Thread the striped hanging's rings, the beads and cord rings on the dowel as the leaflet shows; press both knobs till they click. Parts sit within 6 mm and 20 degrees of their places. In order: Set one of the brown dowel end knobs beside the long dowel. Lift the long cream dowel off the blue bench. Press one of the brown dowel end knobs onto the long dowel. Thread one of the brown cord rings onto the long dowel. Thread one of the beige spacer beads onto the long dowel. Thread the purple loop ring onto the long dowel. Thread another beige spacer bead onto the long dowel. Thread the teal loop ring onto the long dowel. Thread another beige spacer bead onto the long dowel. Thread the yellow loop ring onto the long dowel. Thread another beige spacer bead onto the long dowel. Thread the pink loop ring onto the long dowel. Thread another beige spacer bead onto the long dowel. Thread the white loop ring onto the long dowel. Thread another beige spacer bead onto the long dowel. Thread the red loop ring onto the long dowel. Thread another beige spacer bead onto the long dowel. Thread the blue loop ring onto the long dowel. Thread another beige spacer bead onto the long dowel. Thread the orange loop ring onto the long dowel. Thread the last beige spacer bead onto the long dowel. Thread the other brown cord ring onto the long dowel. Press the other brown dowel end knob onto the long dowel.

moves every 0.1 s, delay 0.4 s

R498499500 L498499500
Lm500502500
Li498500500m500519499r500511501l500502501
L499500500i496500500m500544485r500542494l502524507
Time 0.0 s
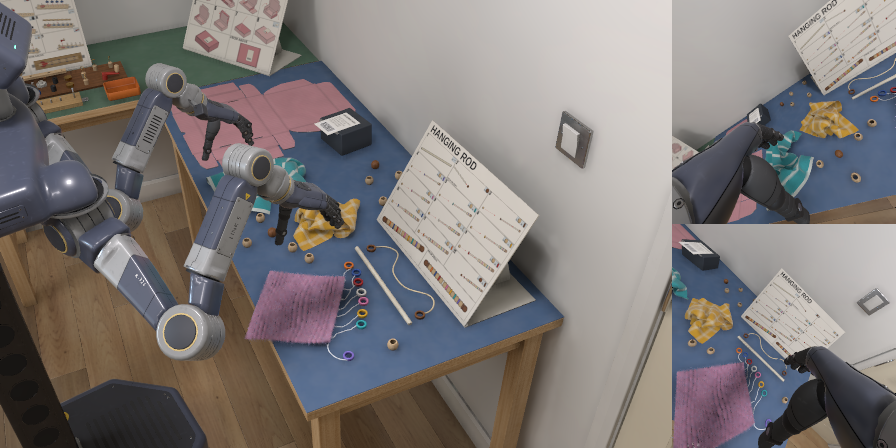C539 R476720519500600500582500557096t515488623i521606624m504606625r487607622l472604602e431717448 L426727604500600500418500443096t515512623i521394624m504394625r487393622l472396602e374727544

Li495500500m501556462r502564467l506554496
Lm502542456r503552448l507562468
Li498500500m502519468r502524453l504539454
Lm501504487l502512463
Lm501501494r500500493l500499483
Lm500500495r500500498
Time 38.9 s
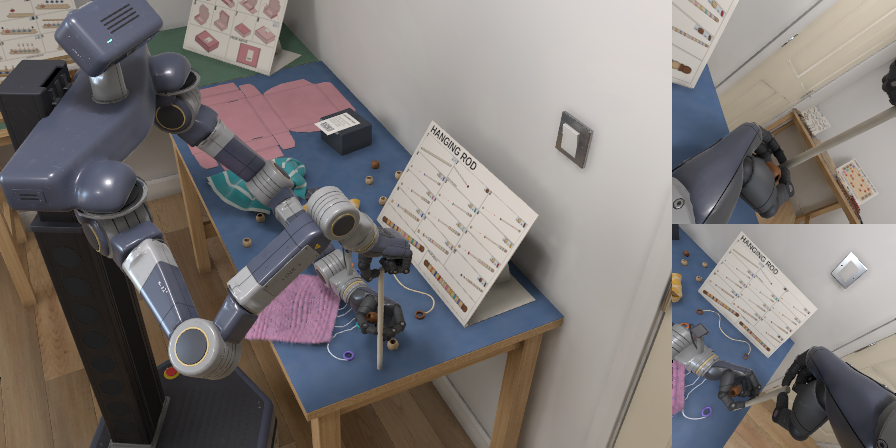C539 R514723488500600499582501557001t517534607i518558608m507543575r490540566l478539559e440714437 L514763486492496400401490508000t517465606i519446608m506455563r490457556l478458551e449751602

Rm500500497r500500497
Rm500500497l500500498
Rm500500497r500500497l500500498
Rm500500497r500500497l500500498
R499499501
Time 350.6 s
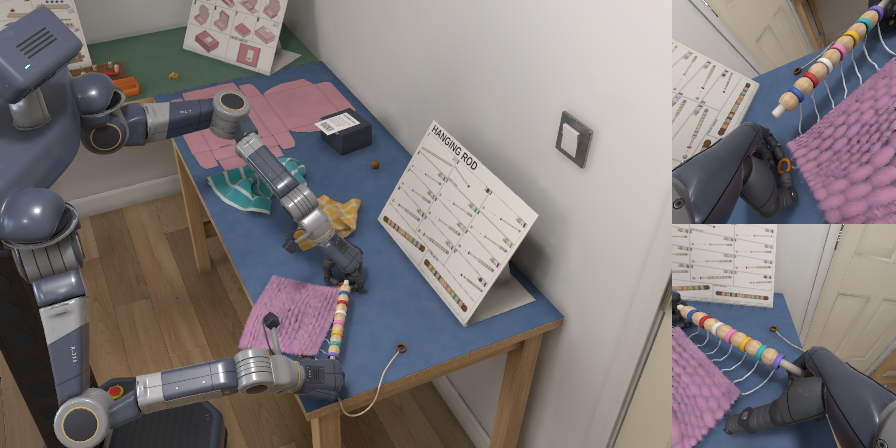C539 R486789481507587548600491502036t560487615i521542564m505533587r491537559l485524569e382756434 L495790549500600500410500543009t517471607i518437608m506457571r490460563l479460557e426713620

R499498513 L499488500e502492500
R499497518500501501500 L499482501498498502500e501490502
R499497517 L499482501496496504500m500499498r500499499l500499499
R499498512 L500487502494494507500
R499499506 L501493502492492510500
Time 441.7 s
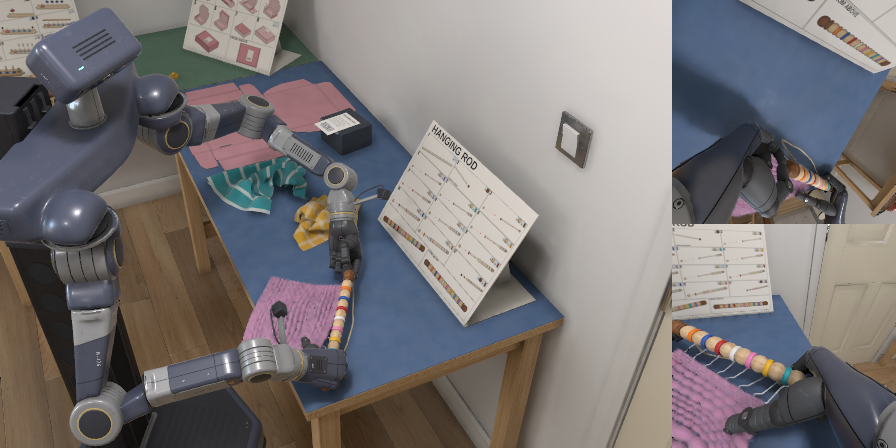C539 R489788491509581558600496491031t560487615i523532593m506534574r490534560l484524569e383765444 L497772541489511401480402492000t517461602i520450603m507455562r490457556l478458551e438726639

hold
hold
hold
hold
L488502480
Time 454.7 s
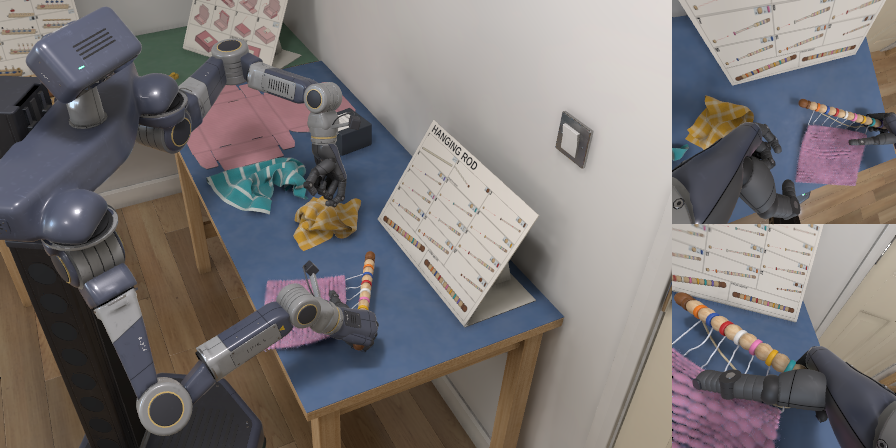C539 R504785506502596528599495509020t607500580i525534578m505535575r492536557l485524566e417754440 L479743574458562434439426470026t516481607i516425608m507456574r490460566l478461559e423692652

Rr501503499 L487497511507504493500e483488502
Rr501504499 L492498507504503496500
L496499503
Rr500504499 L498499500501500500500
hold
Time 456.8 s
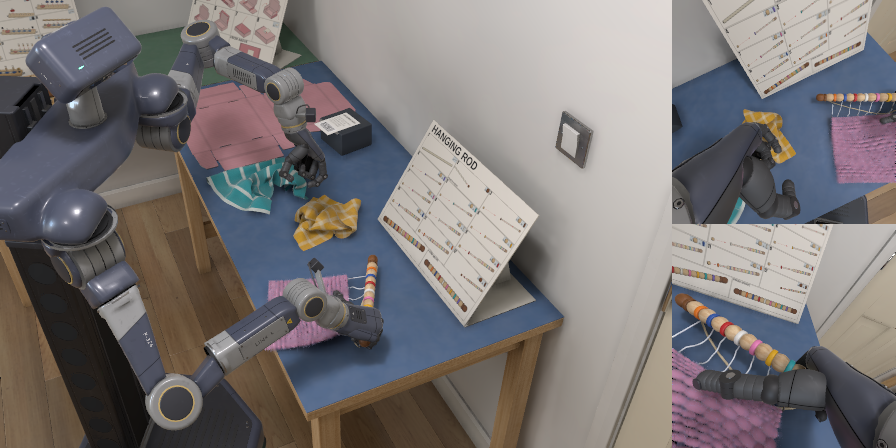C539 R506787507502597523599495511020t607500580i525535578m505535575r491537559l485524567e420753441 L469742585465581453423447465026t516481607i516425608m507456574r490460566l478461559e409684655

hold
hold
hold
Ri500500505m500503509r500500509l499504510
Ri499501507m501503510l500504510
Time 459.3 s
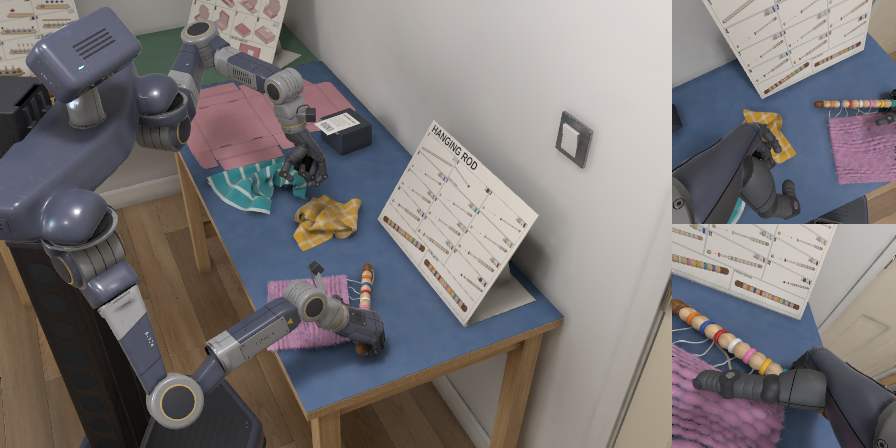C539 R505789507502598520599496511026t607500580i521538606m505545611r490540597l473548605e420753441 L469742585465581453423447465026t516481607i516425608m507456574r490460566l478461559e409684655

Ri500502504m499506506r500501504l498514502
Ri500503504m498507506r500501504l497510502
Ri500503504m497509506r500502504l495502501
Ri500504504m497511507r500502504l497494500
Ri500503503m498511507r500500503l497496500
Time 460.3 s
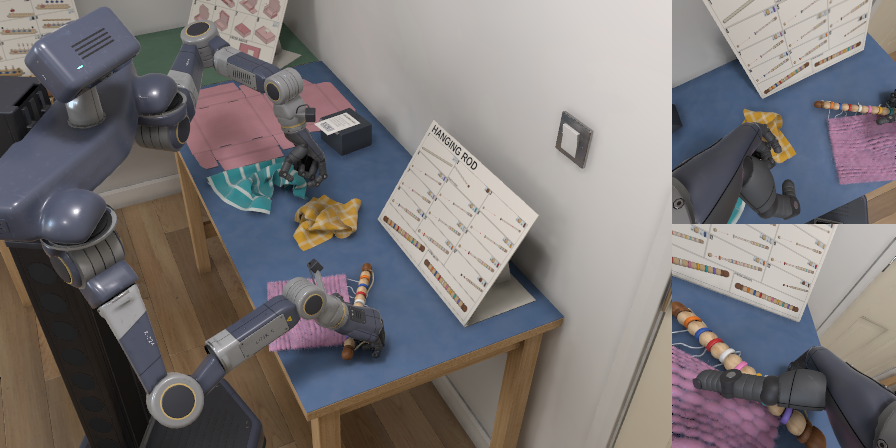C539 R505787507503598520599495511030t607500580i520543617m504548617r489545611l467563611e420753441 L469742585465581453423447465026t516481607i516425608m507456574r490460566l478461559e409684655

Ri500505503r500507505
Ri500505503m499509506r500508505
Ri500505503m499505505r500511506
Ri500506503m499502503r499513506
Ri500508504m499500503r498514506
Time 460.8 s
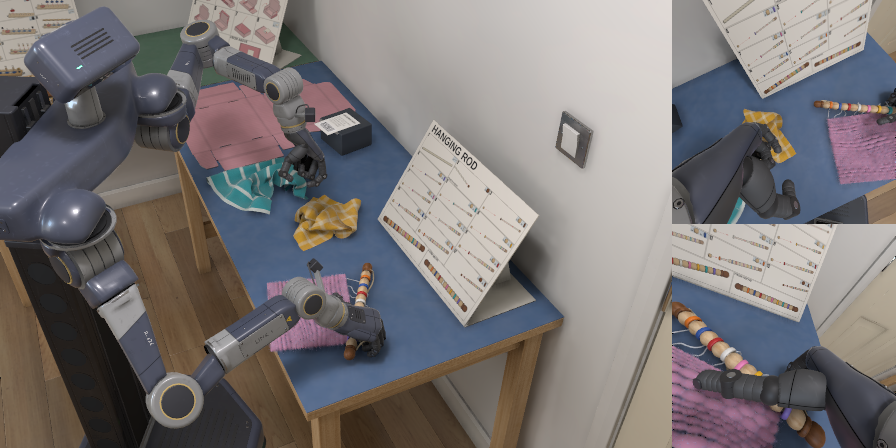C539 R505787507502598520599495511034t607500580i521546620m504552619r489547615l470555609e420753441 L469742585465581453423447465026t516481607i516425608m507456574r490460566l478461559e410684655

Ri501510504m499499502r496514506
Ri501511504m499498502r495514506
Ri502513504m499499502r495511505
Ri503513504m499500503r497509505
Rm500503504r499507504
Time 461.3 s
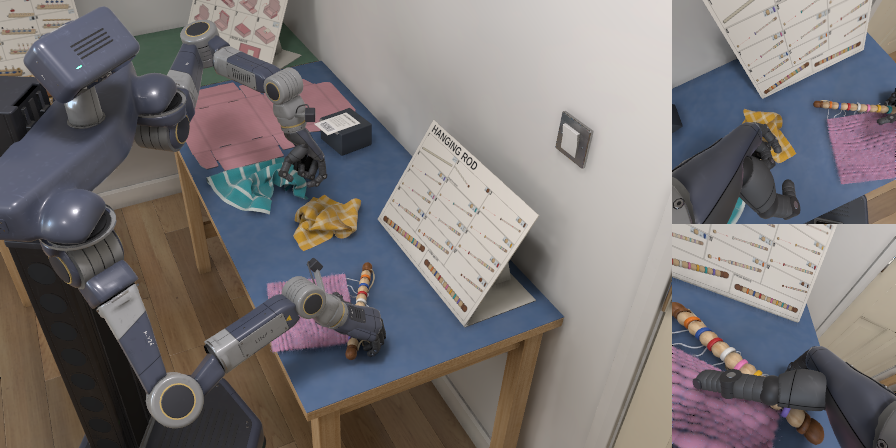C539 R505787507503598520599495511035t607500580i520549623m503552620r488551617l470555609e420752441 L469742585465581453423447465026t516481607i516425608m507456574r490460566l478461559e410684655

Ri502508503m501506505r502504503
Ri500505502m501510506r502502503
Ri498501500m501515506r503501502
Ri497500500m500515506r502500502
Rm498515506
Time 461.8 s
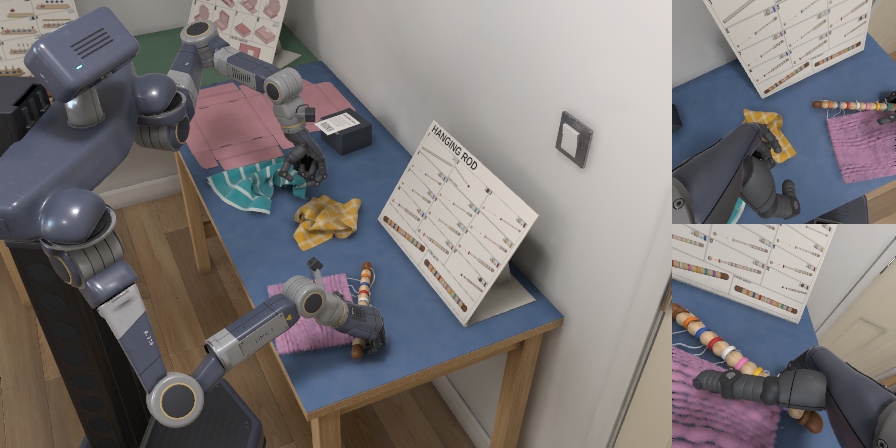C539 R506786507503598520599494511039t607500580i522557626m503550622r486553619l470555609e421752441 L469742585465581453423447465026t516481607i516425608m507456574r490460566l478461559e410684655

Rm495515506r499502503
Ri499500500m495515506r497504503
R498509500i499500500m494515506r496507504
R500503499m494514505r495509504
R502498499500500501500m496513505r495511504e505495498
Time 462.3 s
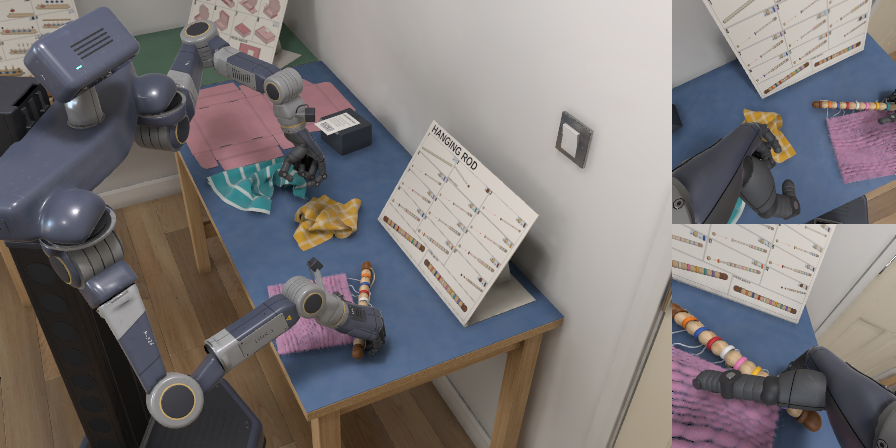C539 R506786506504598520599494511040t607500580i520558627m504553623r490552620l470555609e421752441 L469742585465581453423447465026t516481607i516425608m507456574r490460566l478461559e410684655

R503496499m499509504r497512503
R502496500m504499501r501505501
Rm504497500r504496498
Rr503492497
Rr502493497
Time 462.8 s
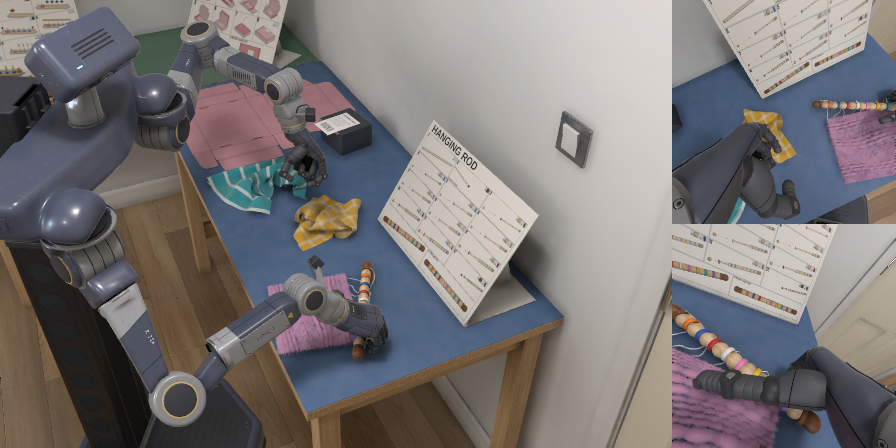C539 R507785507503598519599495511046t607500580i519557627m498564627r484560624l470555609e423751440 L469742585465581453423447465026t516481607i516425608m507456574r490460566l478461559e410684655

Rr501496499
Ri500503500m500502500r501501500l500501500
Ri501507501m502508499r501508499l496510501
Rr501507499
Ri501507500m501508498r500508499l496511501
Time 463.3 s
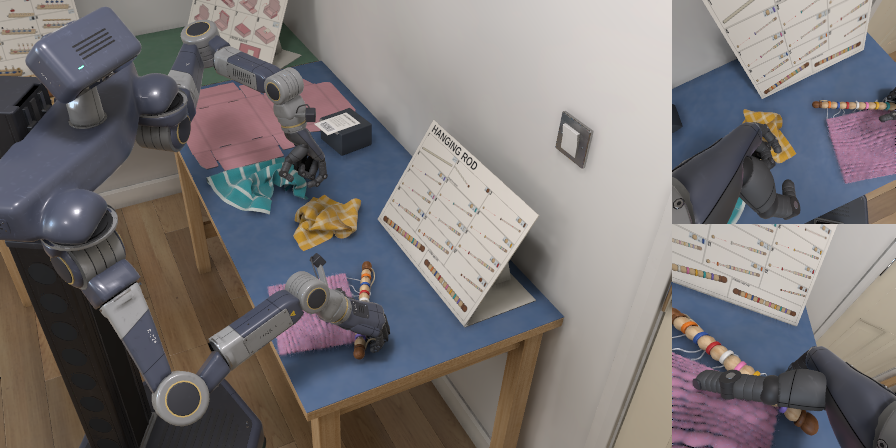C539 R507784507502598520599495511045t607500580i519557627m503562628r487556622l470555609e423750440 L469742585465581453423447465026t516481607i516425608m507456574r490460566l478461559e409684655

Ri501507500m500506498r499511501l497511500
Ri501507500r499511501l499510500
Ri501507499
Ri501507499l502503500
Rl503501499
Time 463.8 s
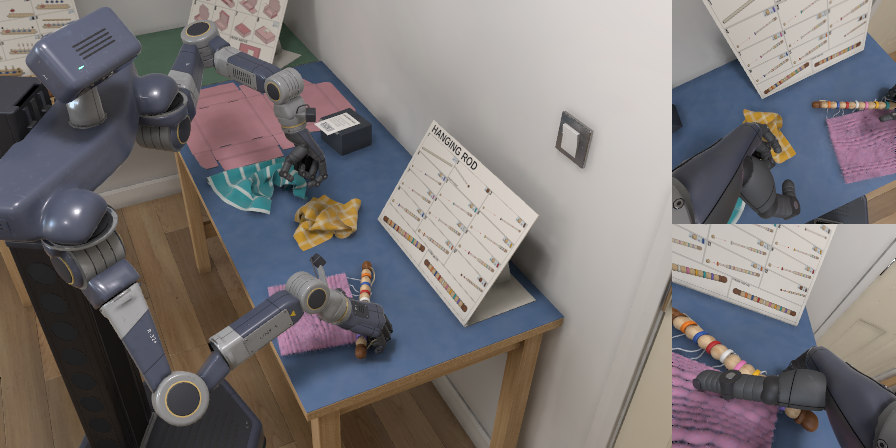C539 R507784507502598520599495511052t607500580i520564627m504571626r488564621l466566610e423750440 L469742585465581453423447465026t516481607i516425608m507456574r490460566l478461559e409684655

Ri500503499l503501499
Rl503501500
Rl503501500
hold
hold
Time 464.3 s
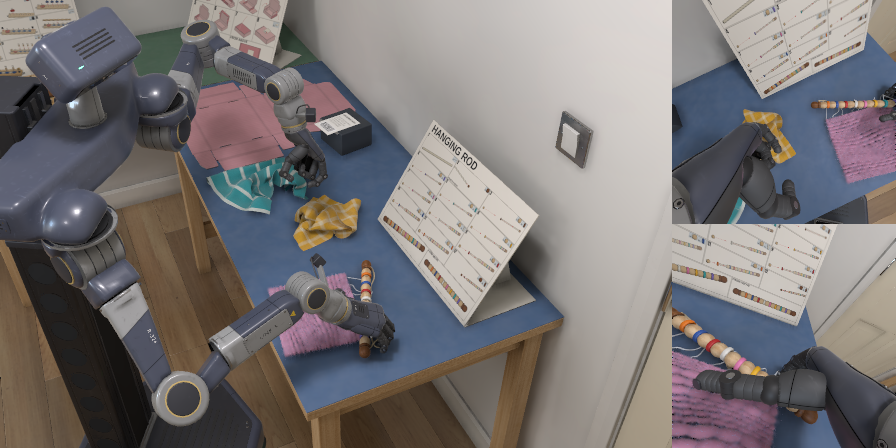C539 R507784507502598520599495511058t607500580i521573626m504574625r487574622l467574609e423750440 L469742585465581453423447465026t516481607i516425608m507456574r490460566l478461559e409684655

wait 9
Ri500502500m500502500r500499500l500502500
Ri500516501m500513501r500494500l503502501
Ri499512501m500516502l503504500
Ri499510501m500516502l502504500
Ri500506501m500515500l500505500
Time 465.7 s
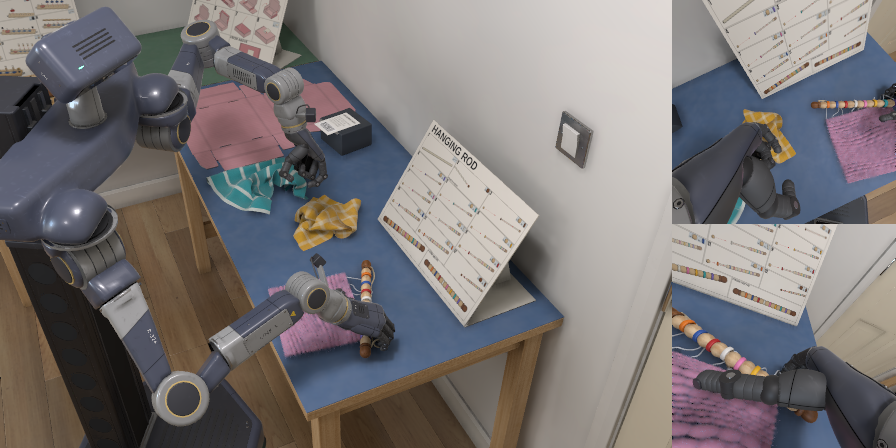C539 R507784507502598520599495511059t607500580i521574625m504574625r487574622l471576609e423750440 L469742585465581453423447465026t516481607i516425608m507456574r490460566l478461559e409684655

Ri500505500m500513498
Ri500506500l499504500
Ri500506500l499504499
Rl499505499
Ri501506499
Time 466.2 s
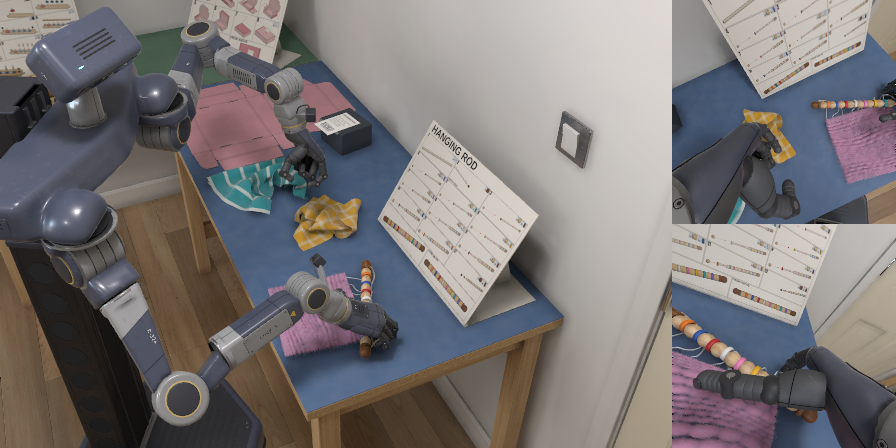C539 R507784507502598520599495511079t607500580i520590627m504598627r487568622l473583610e423750440 L469742585465581453423447465026t516481607i516425608m507456574r490460566l478461559e409684655

Ri501506498l499503500
Rl499504499
Ri500503499l499505499
Ri500501500l499504499
hold
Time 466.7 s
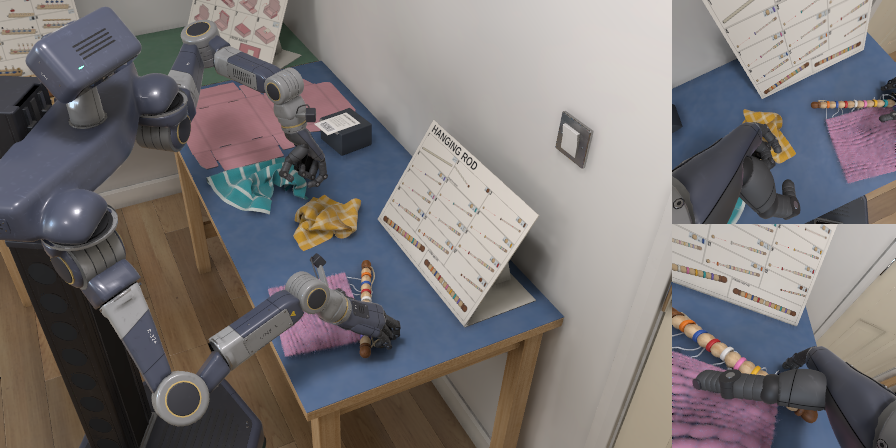C539 R507784507502598520599495511086t607500580i521599626m504602625r487568622l472589609e423750440 L469742585465581453423447465026t516481607i516425608m507456574r490460566l478461559e409684655

hold
hold
Rr500512500l500507497
Rr501516502l500507497
Rr501516502
Rr500516500l500502499
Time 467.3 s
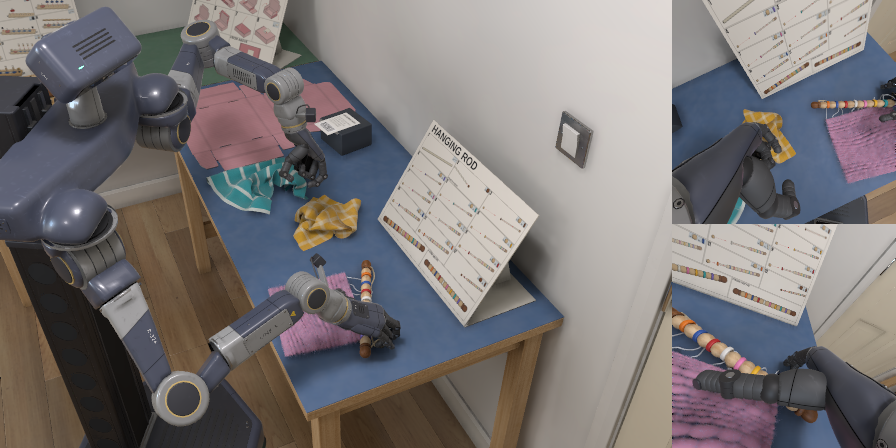C539 R507784507502598520599495511087t607500580i521602625m504602625r487568622l471594607e423750440 L469742585465581453423447465026t516481607i516425608m507456574r490460566l478461559e409684655

Rr500516499
Rr499516498
hold
Rr500505499
hold
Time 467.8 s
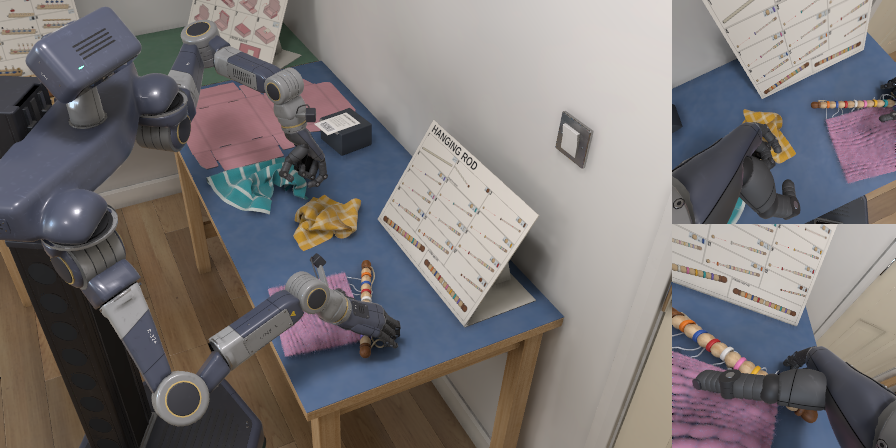C539 R507784507502598520599495511087t607500580i521602625m504602625r488592623l471601604e423750440 L469742585465581453423447465026t516481607i516425608m507456574r490460566l478461559e409684655

hold
R497495499
R495491499
R494489499
R494488499
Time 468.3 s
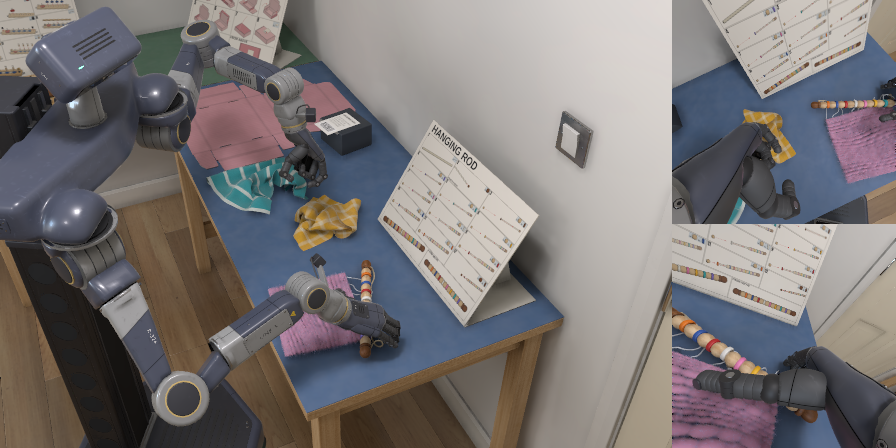C539 R507784507502598520599495511087t607500580i521602625m504602625r488602622l471601604e423750440 L469742585465581453423447465026t516481607i516425608m507456574r490460566l478461559e409684655

R495487498
R497487498
R497490499
R497493500
hold
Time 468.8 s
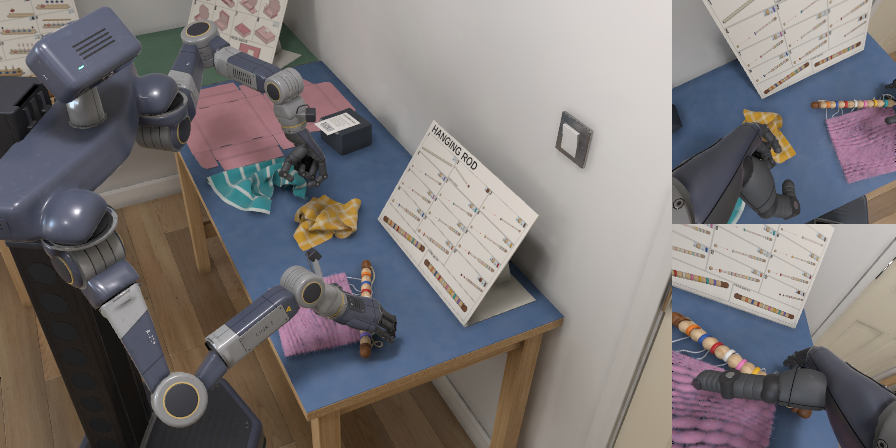C539 R505778506503598520599495511087t607500580i521602625m504602625r488602622l471601604e423750439 L469742585465581453423447465026t516481607i516425608m507456574r490460566l478461559e409684655

hold
hold
hold
hold
R499482499e507491496
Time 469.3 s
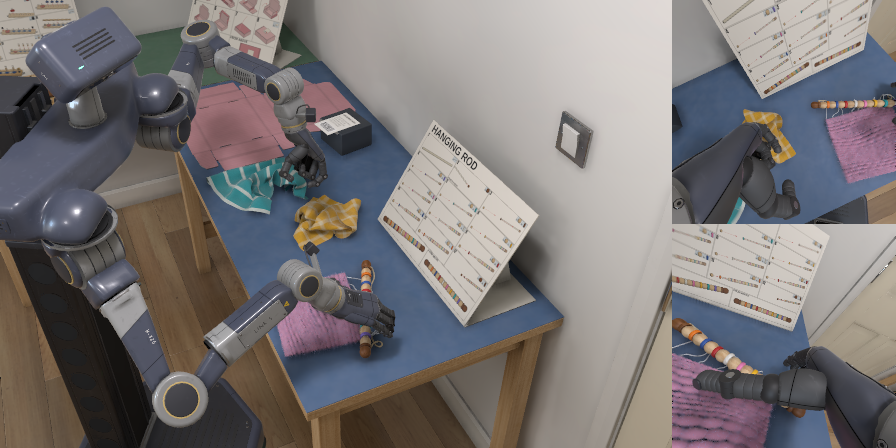C539 R504775506502598520599495511087t607500580i521602625m504602625r488602622l471601604e423749439 L469742585465581453423447465026t516481607i516425608m507456574r490460566l478461559e409684655

R498465497e512484493
R494459491e509483490
R489463485e503486488
R486465478e496488484
R484467473e492489483
R483469472e490490483
R483472474e490491484
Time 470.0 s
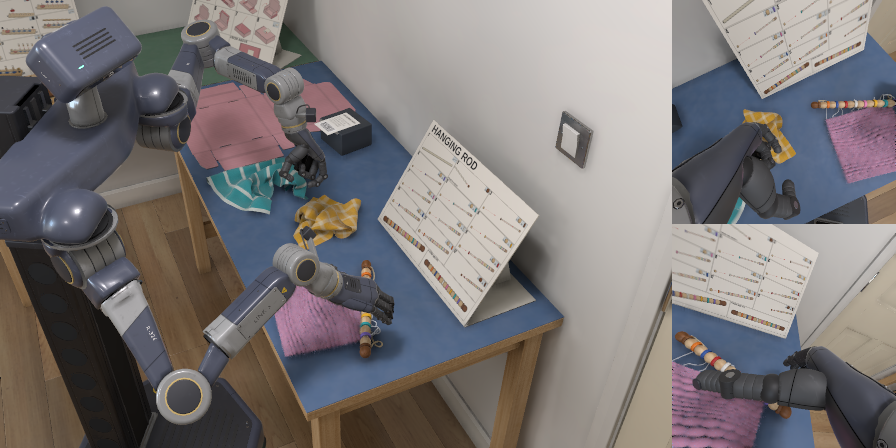C539 R502760503503598520599495511087t607500580i521602625m504602625r488603622l471601604e426742434 L469742585465581453423447465026t516481607i516425608m507456574r490460566l478461559e409684655

R487479480e493492488
R491486487
R496493494
hold
R499500500
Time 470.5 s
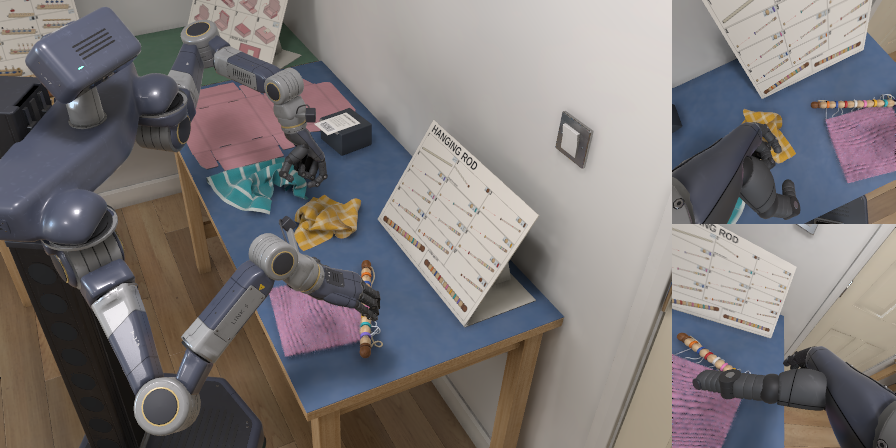C539 R494745489503598520599495511087t607500580i521602625m504602625r488603622l471601604e421737426 L469742585465581453423447465026t516481607i516425608m507456574r490460566l478461559e409684655

hold
hold
hold
hold
hold
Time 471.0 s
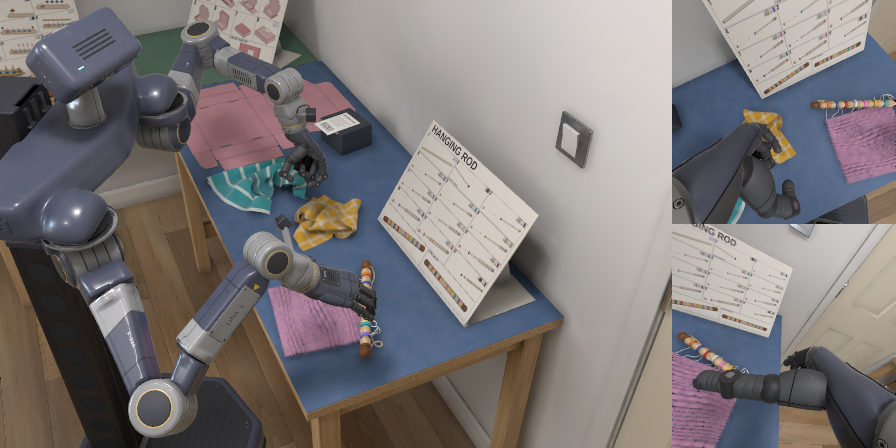C539 R493743488502598520599495511087t607500580i521602625m504602625r488603622l471601604e421736425 L469742585465581453423447465026t516481607i516425608m507456574r490460566l478461559e409684655

hold
hold
hold
hold
hold
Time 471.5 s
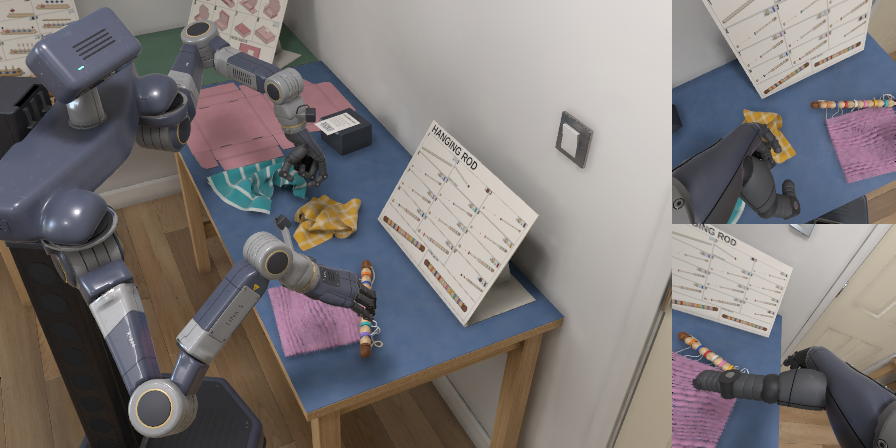C539 R493743488502598520599495511087t607500580i521602625m504602625r488603622l471601604e421736425 L469742585465581453423447465026t516481607i516425608m507456574r490460566l478461559e409684655

done
